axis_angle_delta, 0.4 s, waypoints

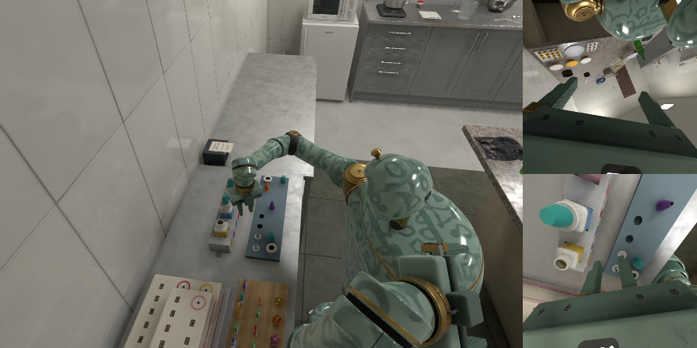R 463 -304 968, 0 0 -100, -95 -32 0, 29. L 183 264 1436, -84 -25 -48, -5 -84 54, 110. Base. Camera 483 421 1846, -8 -72 -69, -99 11 0

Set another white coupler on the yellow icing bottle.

right position: -2.9 8.3 -7.5; rotation: 0.02 -0.01 1.00 19.4
left position: 0.0 0.0 0.0
base: 0.0 0.0 0.0
